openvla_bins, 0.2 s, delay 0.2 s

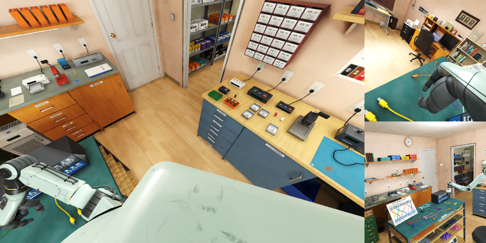R -657 416 538, 0 70 71, -49 62 -62, 8, tips 20 36 149, 21 76 150, 8 52 89, -13 48 79. Base. Head -74 52. Camera 1676, 0 -62 -79

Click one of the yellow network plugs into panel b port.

128 129 127 128 128 128 19 128 128 128 128 128 128 128 128 128 128 128 128 128 128 126 128 128
